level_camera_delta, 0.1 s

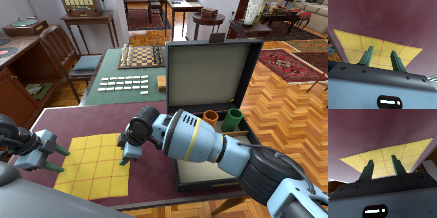R -150 495 242, -48 88 -5, 12 0 -99, 50. L -362 493 216, 27 96 4, -11 -1 99, 50. Base. Head 15 46. Camera 1327, 0 72 69, 100 0 0

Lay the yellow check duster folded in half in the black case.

R500519500500500500500 L500519500500499500500 B500500500
